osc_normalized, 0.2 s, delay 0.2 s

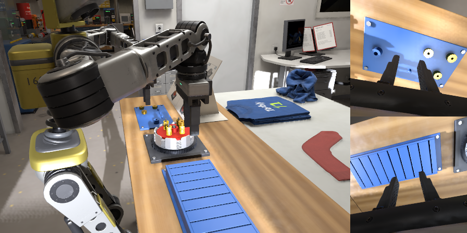R 261 -384 202, 1 1 -100, 19 98 1, 40. L 330 176 87, 0 -1 -100, 13 99 -1, 37. Base. Camera -13 -915 468, 37 85 -37, 91 -41 -2

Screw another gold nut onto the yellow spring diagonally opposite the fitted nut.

[0.000, 0.000, 0.000, 0.000, 0.000, 0.000, 0.27, -0.002, 0.069, -0.083, -0.007, -0.001, 0.109, 0.33, 0.000, 0.000, 0.000]
